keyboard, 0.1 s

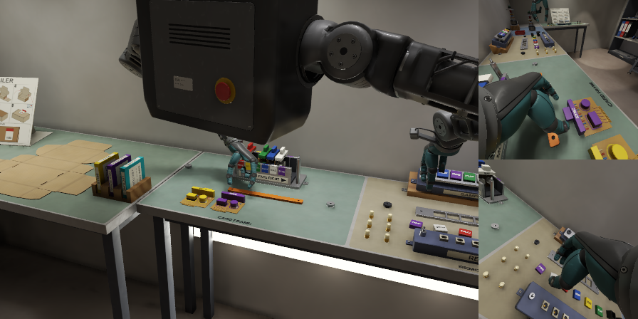R 495 477 1016, 0 100 0, 28 0 96, 36, tips 15 21 124, 24 72 125, 6 73 125, -10 40 66. L 4 602 1266, -21 85 -48, -93 -2 37, 35, tips 15 -12 124, 15 -81 125, 6 -43 74, -10 -40 66. Base. Camera 650, 0 38 93, 100 0 0

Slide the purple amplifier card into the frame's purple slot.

L> x1
